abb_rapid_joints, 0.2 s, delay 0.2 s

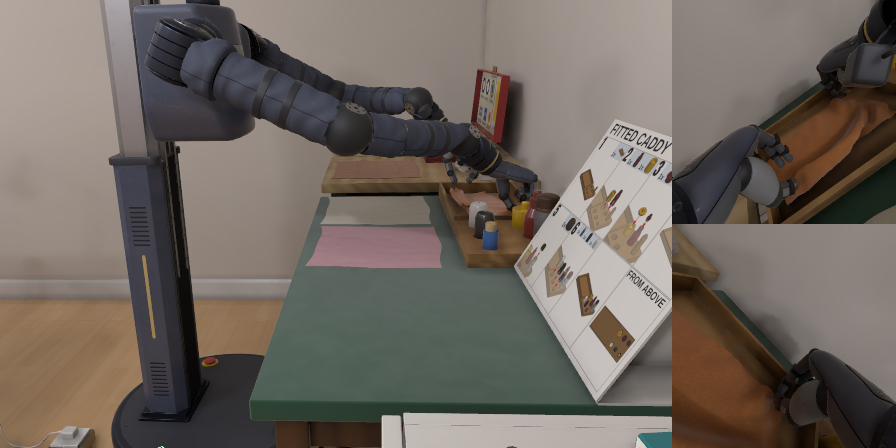R joints 64 7 -77 53 27 -44 47, 736 -3 776, 22 0 -98, 94 25 21, 0, tips 16 40 122, 17 53 123, 6 44 72, -10 40 64, -21 39 57. L joints 55 42 -65 94 41 -59 51, 624 176 814, 4 -13 -99, -100 6 -5, 20, tips 15 -29 124, 24 -64 126, 6 -65 125, -10 -40 66, -21 -39 60. Torso joints 638. Base. Camera 453 -1313 1150, -10 95 -29, 100 9 -3
T_ROB_R: MoveAbsJ [64.3,7.1,-77.5,52.9,27.4,-43.8,47.5], vmax, fine, tool0;
T_ROB_R: g_MoveTo 0.0;
T_ROB_R: Set_thumb [16.2,40.1,121.8];
T_ROB_R: Set_index [17.0,53.4,122.9];
T_ROB_R: Set_middle [6.3,43.6,72.4];
T_ROB_R: Set_ring [-9.6,40.3,64.0];
T_ROB_R: Set_little [-20.9,39.2,57.4];
T_ROB_L: MoveAbsJ [55.0,42.2,-64.7,94.4,40.6,-59.2,50.9], vmax, fine, tool0;
T_ROB_L: g_MoveTo 20.5;
T_ROB_L: Set_thumb [15.3,-28.9,124.2];
T_ROB_L: Set_index [23.9,-64.2,125.8];
T_ROB_L: Set_middle [6.2,-64.5,125.0];
T_ROB_L: Set_ring [-9.9,-40.0,66.2];
T_ROB_L: Set_little [-21.0,-38.8,59.8];
Set_torso [637.6];
Set_base [0.0,0.0,0.0];

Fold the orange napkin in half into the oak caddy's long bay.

T_ROB_R: MoveAbsJ [64.4,7.0,-77.5,52.6,27.6,-43.7,47.3], vmax, fine, tool0;
T_ROB_R: g_MoveTo 5.5;
T_ROB_R: Set_thumb [15.0,31.9,124.5];
T_ROB_R: Set_index [15.6,62.0,125.6];
T_ROB_R: Set_middle [6.3,43.6,74.0];
T_ROB_R: Set_ring [-10.1,40.3,65.1];
T_ROB_R: Set_little [-20.9,39.2,58.0];
T_ROB_L: MoveAbsJ [54.9,42.1,-64.5,94.5,39.8,-59.2,51.5], vmax, fine, tool0;
T_ROB_L: g_MoveTo 20.4;
T_ROB_L: Set_thumb [15.5,-28.4,124.4];
T_ROB_L: Set_middle [6.0,-65.3,125.0];
T_ROB_L: Set_ring [-10.0,-40.8,65.6];
T_ROB_L: Set_little [-20.7,-38.8,59.8];
